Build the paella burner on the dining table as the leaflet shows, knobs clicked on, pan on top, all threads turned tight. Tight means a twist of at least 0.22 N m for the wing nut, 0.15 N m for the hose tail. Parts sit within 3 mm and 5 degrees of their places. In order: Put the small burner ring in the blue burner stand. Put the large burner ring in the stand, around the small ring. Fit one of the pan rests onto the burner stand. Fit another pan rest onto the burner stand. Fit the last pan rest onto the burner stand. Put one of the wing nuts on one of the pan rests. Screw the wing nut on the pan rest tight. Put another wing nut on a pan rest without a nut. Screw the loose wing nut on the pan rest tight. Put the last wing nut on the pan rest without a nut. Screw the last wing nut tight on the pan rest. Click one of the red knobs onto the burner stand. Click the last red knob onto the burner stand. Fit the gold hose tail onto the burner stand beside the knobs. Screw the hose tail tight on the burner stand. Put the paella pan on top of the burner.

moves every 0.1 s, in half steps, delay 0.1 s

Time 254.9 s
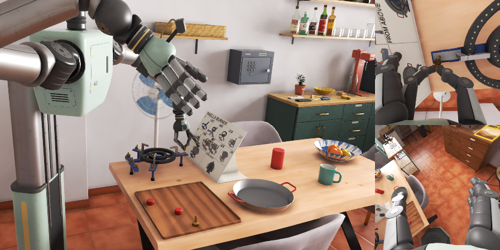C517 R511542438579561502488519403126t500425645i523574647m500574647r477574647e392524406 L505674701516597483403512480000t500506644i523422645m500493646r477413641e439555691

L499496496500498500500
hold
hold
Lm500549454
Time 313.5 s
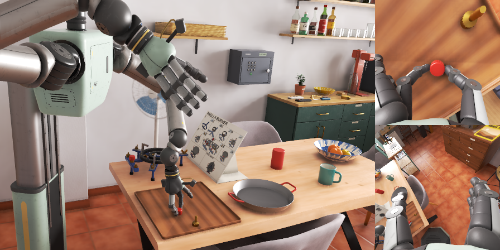C517 R511542437579561502488519403126t500425645i523574647m500574647r477574647e392525406 L502696569519598493464500407026t500523645i523398629m500479647r477400632e488584640

Li500506505r500506505
Lt500464479i500506505m500552462r500507505
Li500507505r500507505
Li500507505m500552461
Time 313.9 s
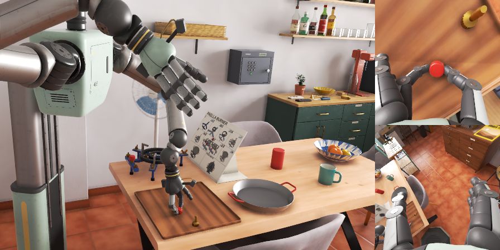C517 R511542437579561502488519403126t500425645i523574647m500574647r477574647e392525406 L502696569519598493464500407022t500520644i523405636m500480646r477408637e488584640

Li500506504r500505503
L499494503i500506504
L497468503502498499500r500504502
L496440506506494498500r500504502
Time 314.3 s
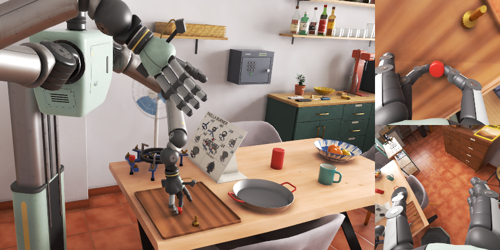C517 R511542437579561502488519403126t500425645i523574647m500574647r477574647e392525406 L502695569519598493464500407022t500520644i523412640m500480646r477413641e488584640

L487426528504482500500r500504502
L476424554501470504500r500504502
L466438575500466504500
L461452588500464504500t500465480r500503501
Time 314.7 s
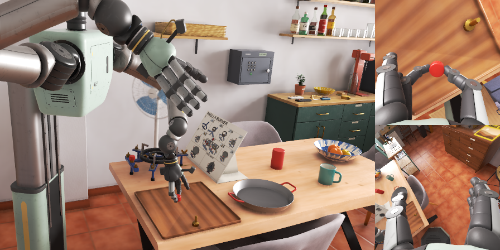C517 R511542437579561502488519403126t500425645i523574647m500574647r477574647e392525406 L500681575519598497476502403022t500520644i523415642m500480646r477417643e488579645

L457466594500464504500
L454472592500464504500r500503501
L452478593500464504500
L451480591499464503500
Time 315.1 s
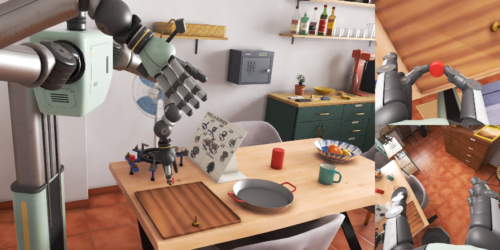C517 R511542438579561502488519403126t500425645i523574647m500574647r477574647e392525406 L491672594517599502503501400022t500520644i523415642m500480646r477421644e480573662

L449484592501464502500
L447486591501464502500
L445488592501464502500
L444490588501464502500
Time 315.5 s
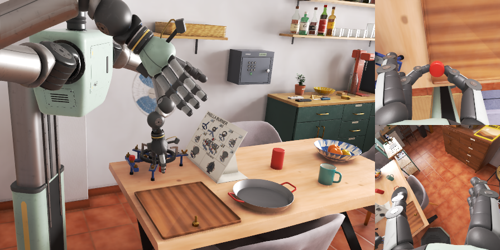C517 R511542437579561502488519403126t500425645i523574647m500574647r477574647e392525406 L480669614514599506531501405022t500520644i523415642m500480646r477422645e464566678

L441492587501464502500
L437494586503464501500
L434496585502466499500
L434498581502466499500
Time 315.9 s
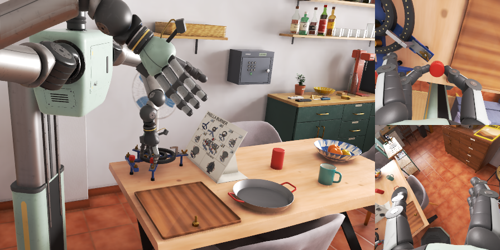C517 R511542438579561502488519403126t500425645i523574647m500574647r477574647e392525406 L467667633510599510556503417022t500520644i523415642m500480646r477422645e445556690

L432498580502464499500
L431500578502464499500
L430502576502466499500e424444508
L427504577504466499500e428450502
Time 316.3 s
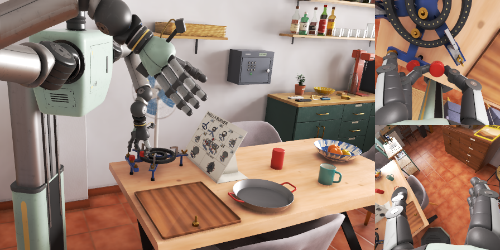C517 R511542438579561502488519403126t500425645i523574647m500574647r477574647e392525406 L451667653507599515578504437022t500520644i523415642m500480646r477422645e422540695

L429508572503466497500
L430510569503466497500
L443514558503472497500
L454520543501478497500
